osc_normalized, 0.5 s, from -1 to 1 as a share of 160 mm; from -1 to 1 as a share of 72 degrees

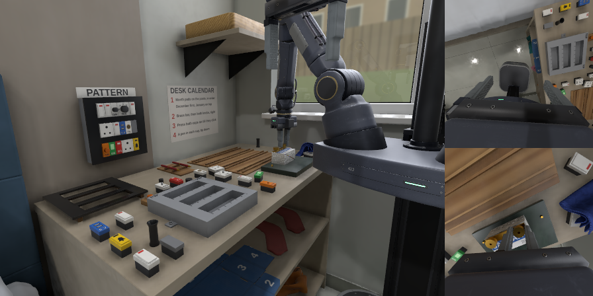R -26 -502 871, 0 0 -100, -100 4 0, 24. L 444 -34 1147, 0 0 -100, 0 -100 0, 110. Base. Camera 777 249 1093, -53 -82 -21, -84 54 -3

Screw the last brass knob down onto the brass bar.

[-0.002, 0.000, 0.000, -0.001, 0.001, -0.768, 0.75, 0.000, 0.000, 0.000, 0.000, 0.000, 0.000, -1.00, 0.000, 0.000, 0.000]
